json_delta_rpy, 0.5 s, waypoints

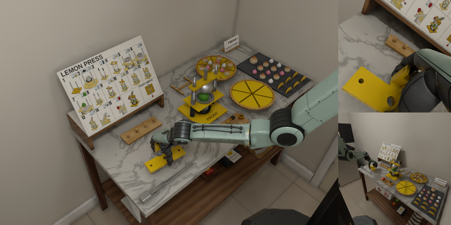R 656 -186 50, -3 5 -100, 58 -81 -6, 80, tips 20 7 149, 31 107 150, 8 106 149, -13 51 67. Base. Camera 604 616 1116, 2 -70 -71, -100 -2 -1

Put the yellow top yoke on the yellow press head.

{"arm": {"position": {"x": -6.5, "y": -10.9, "z": 53.9}, "rotation": {"roll": 0.3, "pitch": 0.0, "yaw": 0.2}, "grip": 0.57, "thumb": {"thumb_x": 0.5, "thumb_y": 35.3, "thumb_z": -4.5}, "index": {"index_x": -0.6, "index_y": -9.0, "index_z": 0.6}, "middle": {"middle_x": -0.1, "middle_y": -20.3, "middle_z": -3.0}, "ring": {"ring_x": 0.0, "ring_y": 0.1, "ring_z": -0.2}}, "base": {"forward": 0.1, "left": 0.0, "turn_left": 0.0}}
